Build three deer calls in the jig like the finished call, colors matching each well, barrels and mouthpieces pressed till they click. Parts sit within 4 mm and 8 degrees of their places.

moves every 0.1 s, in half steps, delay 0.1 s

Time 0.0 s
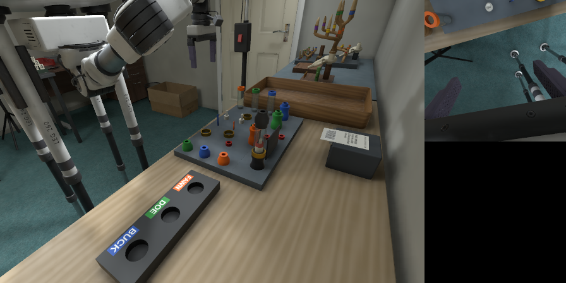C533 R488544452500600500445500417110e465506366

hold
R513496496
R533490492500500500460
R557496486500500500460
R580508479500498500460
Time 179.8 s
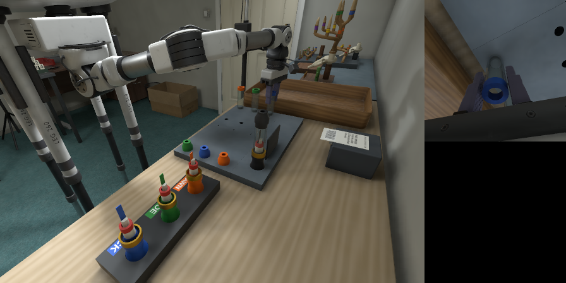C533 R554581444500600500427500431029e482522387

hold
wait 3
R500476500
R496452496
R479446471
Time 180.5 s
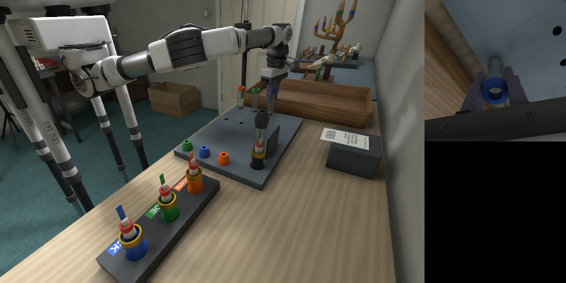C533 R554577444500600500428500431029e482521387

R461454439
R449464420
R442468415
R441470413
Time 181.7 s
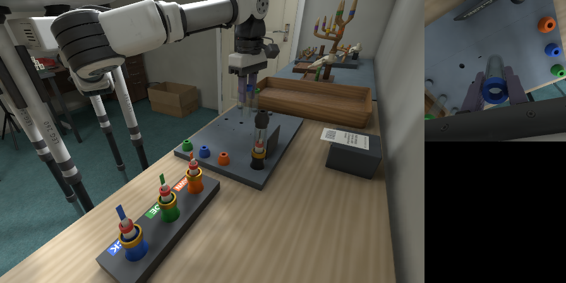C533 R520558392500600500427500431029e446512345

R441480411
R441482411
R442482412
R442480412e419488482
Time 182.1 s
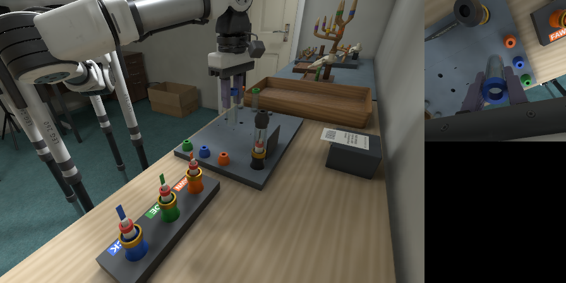C533 R508554372500600501427501431029e428512336

R441480411e419486487
R441480411e424496488
R441482411e430506488
R441484411e434506492
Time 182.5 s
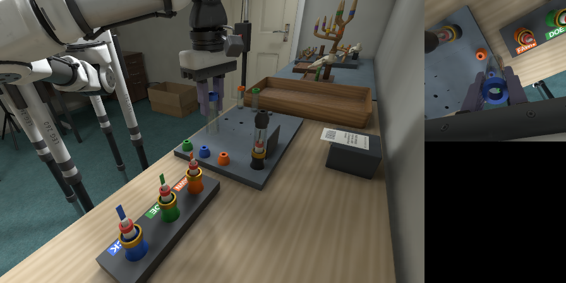C533 R496549353500600500428501431029e411511332

R441484411
R441484411
R441484411
R441486411
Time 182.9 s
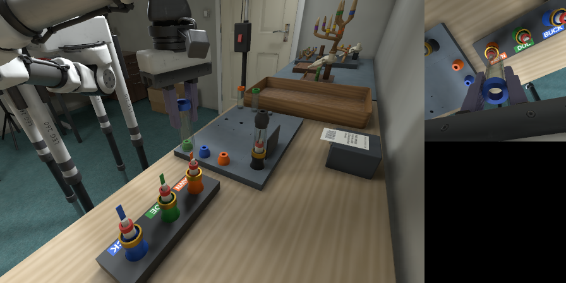C533 R483546333500600501427500431029e397513331

R441490411
R441494411
R442496412e466500504
R446504419e469492507
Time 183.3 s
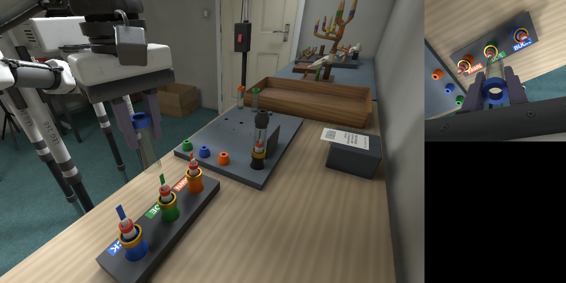C533 R471544314500600501428501431029e387515331

R454516431e470500506
R470538455
R487556477
R496560493
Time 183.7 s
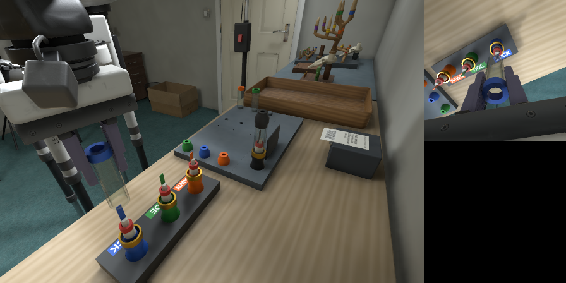C533 R463550301500600500427500431029e381516332

R499550499
R500530500
hold
hold
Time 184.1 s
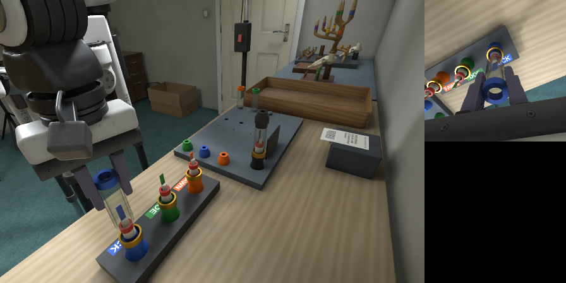C533 R462558301500600500427500431029e379521331

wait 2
R500504500
R501510499
R501520499
R500526500
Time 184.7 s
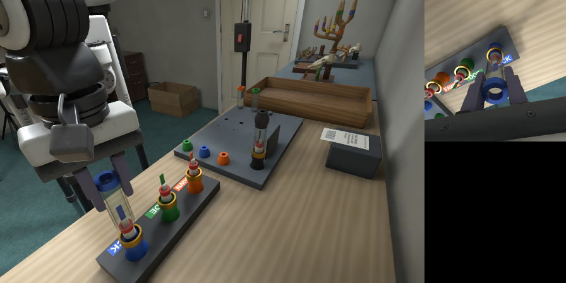C533 R463559301500600500427500431029e379522330

R500528500
R500524500
hold
R500504500
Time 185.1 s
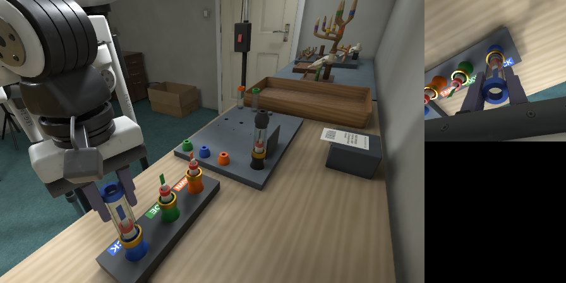C533 R463565301500600500427500431029e378525330

hold
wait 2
R500502500
R500504500
R500506500
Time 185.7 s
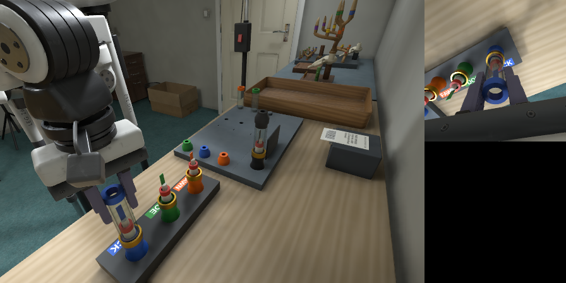C533 R463566301500600500427500431029e378525330

R500506500
R500508500
R500510500
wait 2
R500502500
hold
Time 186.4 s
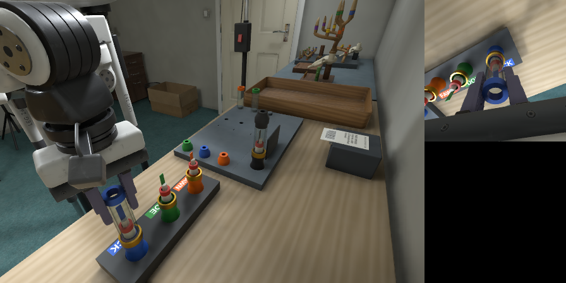C533 R463566301500600500427500431029e378525330

hold
hold
hold
hold
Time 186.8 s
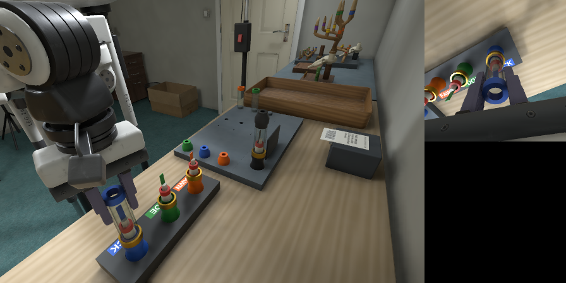C533 R463566301500600500427500431029e378525330

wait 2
R500498500
R500494500
hold
R500496500
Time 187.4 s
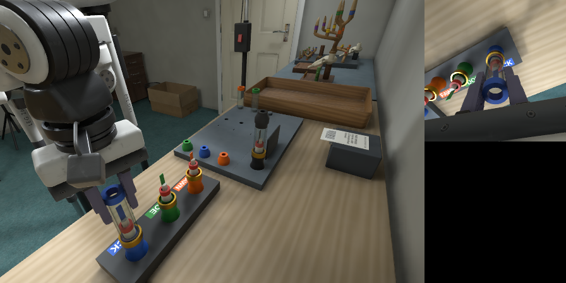C533 R463566301500600500427500431029e378525330

R500500500
R500504500
R500508500
R499508499
R499506499
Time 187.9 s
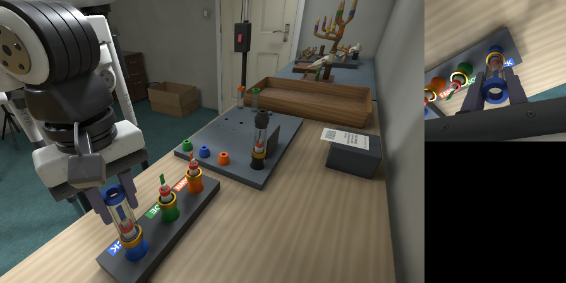C533 R463566301500600500427500431029e378525330

hold
R500508500
hold
hold
R500504500501500501500
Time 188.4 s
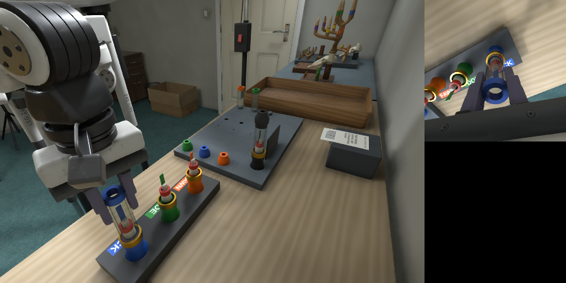C533 R463566301500600500427500431029e378525330

R500500500
R500496500
R500494500
R500494500
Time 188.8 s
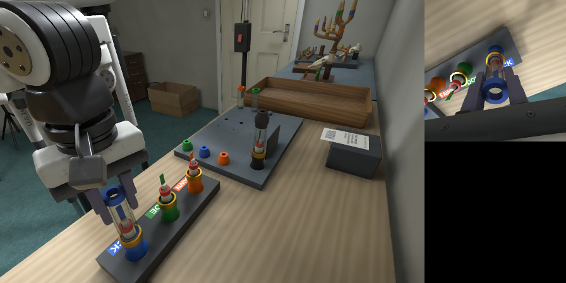C533 R463566301499600501427500431029e379525330

R500500500
R499504499
R499508499
R500508500
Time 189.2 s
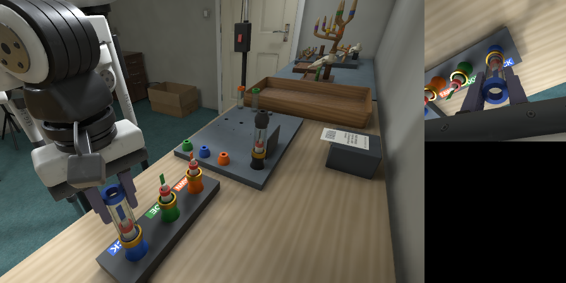C533 R463566300499600501427500431029e379525330

R500508500
hold
hold
R500504500
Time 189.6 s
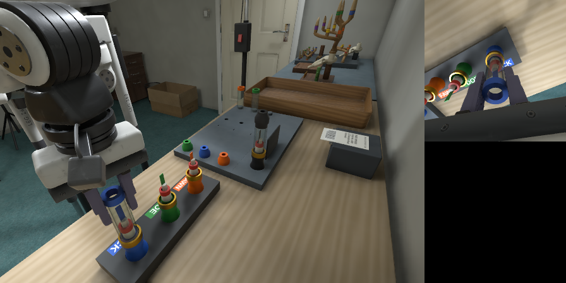C533 R462566300499600500427499431029e378525330

R500500500
R500494500
R500492500
hold
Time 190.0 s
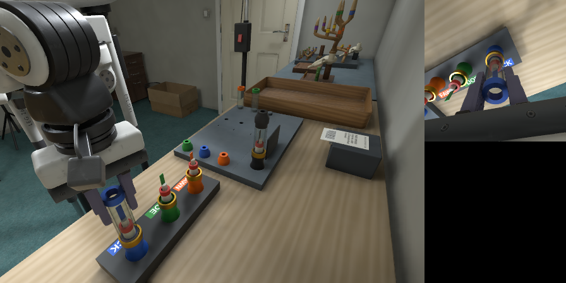C533 R462566300499600501427500431029e378525330

R503502500
R503506500
R500508500
R499508501
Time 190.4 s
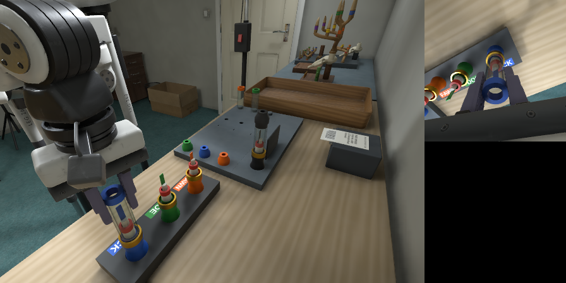C533 R463566300499600501427500431029e379525330

R500506500
hold
hold
hold
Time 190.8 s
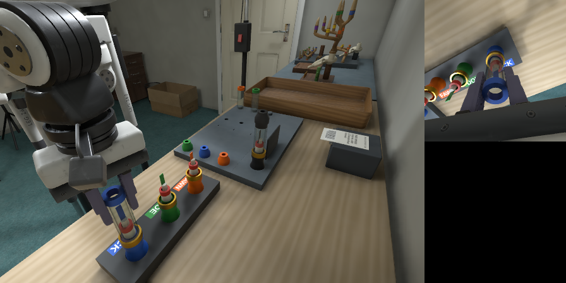C533 R463566300499600500427500431029e379525330

hold
hold
R500502500
R500498500
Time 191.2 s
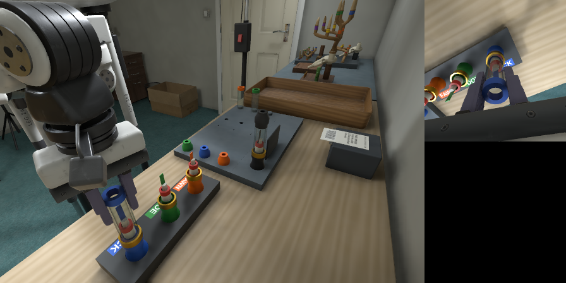C533 R463566300499600500427500431029e379525330

R500494500
R500492500
R500496500
R500502500
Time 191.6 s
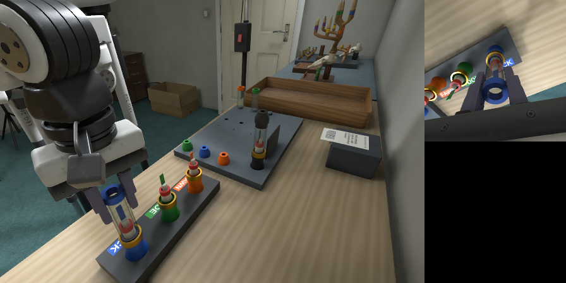C533 R463565300499600501427500431029e379525330

R500506500
R500508500
R500508500
R500506500
